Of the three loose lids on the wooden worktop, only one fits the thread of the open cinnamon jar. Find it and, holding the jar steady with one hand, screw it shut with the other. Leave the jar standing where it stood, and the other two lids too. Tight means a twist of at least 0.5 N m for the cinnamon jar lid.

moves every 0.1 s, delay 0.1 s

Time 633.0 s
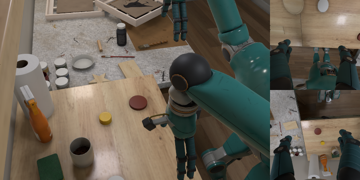C544 R527603431500600499525499403126t500425646i512574647m488574647e563580486 L521630335500600500475500597126t500575645i512426647m488426647e579590291

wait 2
R500499502
R500499505499499501500
R499498508498498501500e504501507
R499498511497497501500e506501509
R499498514497497501500e507502512
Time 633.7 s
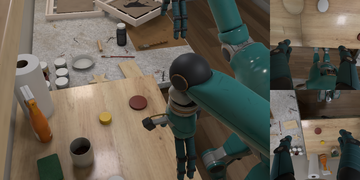C544 R526602434499600497527498404126t500425646i512574647m488574647e564580488 L521630335500600500475500597126t500575645i512426647m488426647e579590291

R499498517497496501500e508504514
R499498519496495502500e508505517
R499499521495494502500e509507519
R498500523494493502500e509509521
R498502524493492502500e509512522
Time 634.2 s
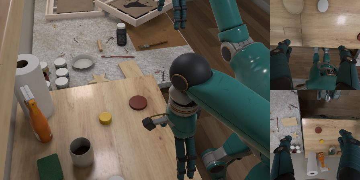C544 R526601444496599489536491407126t500425646i512574647m488574647e569583497 L521630335500600500475500597126t500575645i512426647m488426647e579590291

R498503524493491502500e508514522
R498506523492489502500e507516523
R498508522491487502500e505518523
R498511520491486502500e503521523
R497514517490485502500e500524521
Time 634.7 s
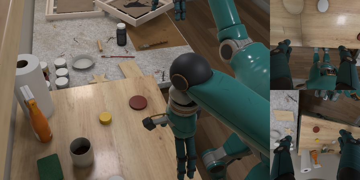C544 R525604456496596473555479419126t500425646i512574647m488574647e573591509 L521630335500600500475500597126t500575645i512426647m488426647e579590291

R495516513490483503500e497526519
R495518509489480503500e493527517
R495519503489478503500e489527514
R495520497489477504500e486528511
R495521491489476505500e483528508
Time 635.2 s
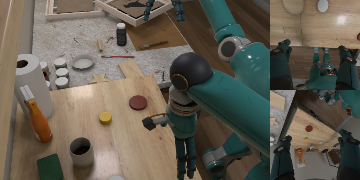C544 R522613460504588453581469450126t500425646i512574647m488574647e570606520 L521630335500600500475500597126t500575645i512426647m488426647e579590291

R496520485489474506500e480526504
R497519479490473506500e477524499
R498519474490473506500e474522495
R498518470491472507500e472518491
R497520469493473508500e471514487
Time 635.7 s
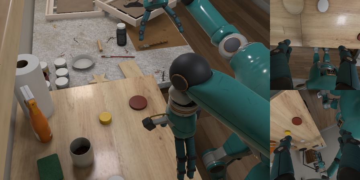C544 R521624449521579443597475501126t500425646i512574647m488574647e558620521 L521630335500600500475500597126t500575645i512426647m488426647e579590291

R496521467496474510500e471511484
R494525468499476511500e472506481
R491527471501478511500e475501480
R488529474504481512500e478501481
R486529477506483513500e480497480
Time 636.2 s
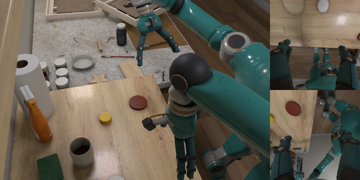C544 R518637433531583454589493546126t500425646i512574647m488574647e543625512 L521630335500600500475500597126t500575645i512426647m488426647e579590291

R486529480507484513500e483495481
R486527483508484513500e485493481
R487526486508485513500e487493482
R487523488508486512500e489493483
R488519490509487511500e490491483
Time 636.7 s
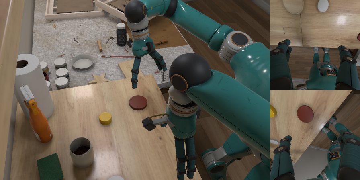C544 R510653423520595475571504571126t500425646i512574647m488574647e533622501 L521630335500600500475500597126t500575645i512426647m488426647e579590291

R489516492509487511500e491491483
R490514493508488510500e493491485
R491512495507489508500e495492488
R492509496506491507500e496495491
R493507497505492506500e497495492
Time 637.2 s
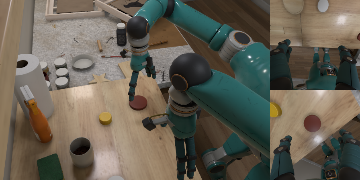C544 R504661420507599493552502585126t500425646i512574647m488574647e528618492 L521630335500600500475500597126t500575645i512426647m488426647e579590291

R495505498504494505500e498494493
R496503498503495504500e498496494
R497503499502497503500e499497496
hold
hold
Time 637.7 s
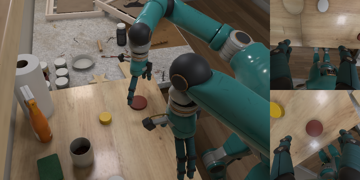C544 R501663419500600500544500590126t500425646i512574647m488574647e527615489 L521630335500600500475500597126t500575645i512426647m488426647e579590291

R500500500500500500500
hold
R500500500
R500501500t500507500i500493500m500493500 L497503504499499503500t500497501i500502501m500502501
R500503499t500512500i500488500m500488500 L491508512496498509500t500487504i500510503m500510503
R500507499t500511500i500489500m500489500 L485514521493497516500t500496501i500502501m500502501
R500510499t500509499i500490499m500490499 L478519528491496522500t500487504i500511503m500511503e489502508
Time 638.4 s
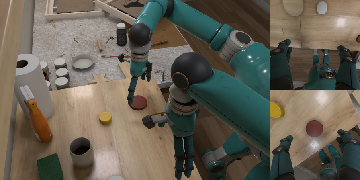C544 R501664419500600500544500590118t500432646i512567647m488567647e527615489 L519631337494600498474501596125t500571647i512429648m488429648e579590292

R500511499t500507500i500496500m500496500 L475523532489496525500t500504497i500498498m500498498e481509511
R499511499i500496500m500496500 L473526532489496526500t500496501i500503501m500503501e478507518
R500511499t500501502i500495501m500495501 L472527531489495527500t500507496i500495497m500495497
R500510500t500497500i500498500m500498500 L472527530490495527500t500505498i500497498m500497498
R500511500t500501500i500498500m500498500 L472529528490496526500t500505498
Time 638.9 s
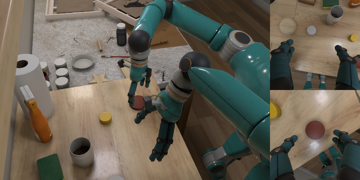C544 R501670418500600500544500590098t500442646i512557647m488557647e526617488 L504644353452585477464505593116t500566648i512433648m488433648e569592301

R500511500t500516500i500488500m500488500 L471530526489496526500
R500512500t500503500i500499500m500499500 L470532524489495527500
R500511500t500498499i500503500m500503500 L468532522489495527500
R500510500i500507499m500507499 L468531518490496525500e475530554
R500509500 L471527511491496521500e483527547
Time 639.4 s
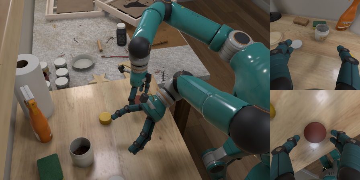C544 R501676418500600500544500590089t500446647i512552647m488552647e526620489 L488659367422546458454503589124t500571646i512430646m488430646e554600327

R500507500 L475521503494497514500e489523533
R500505500 L480515498497499507500e493518514
R500503499 L486509496
hold
R500500500
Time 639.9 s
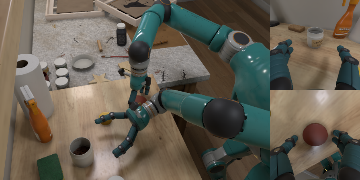C544 R501679418500600500544500590096t500443646i512556646m488556646e525621489 L475669369416524452451500587124t500571646i512430646m488430646e548611341

hold
hold
R500501500t500508500i500494500m500494500
R500503500
R500504500t500506500i500494500m500494500
R500505500t500501500i500494500m500494500
